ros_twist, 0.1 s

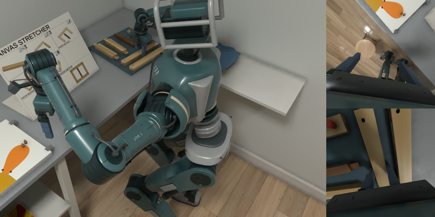R 350 -381 820, 0 0 -100, -92 38 0, 32. L 329 381 1072, 0 0 -100, 26 -97 0, 110. Base. Camera -139 901 1772, 18 -69 -70, -95 -31 6

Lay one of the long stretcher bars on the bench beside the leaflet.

right_twist: {linear: {x: 0.002, y: 0.005, z: 0.070}, angular: {x: 0.00, y: 0.00, z: 0.00}}
right_gripper: {position: 0.000}
left_twist: {linear: {x: 0.000, y: 0.000, z: 0.000}, angular: {x: 0.00, y: 0.00, z: 0.00}}
left_gripper: {position: 0.110}
cmd_vel: {linear: {x: 0.000, y: 0.000}, angular: {z: 0.00}}
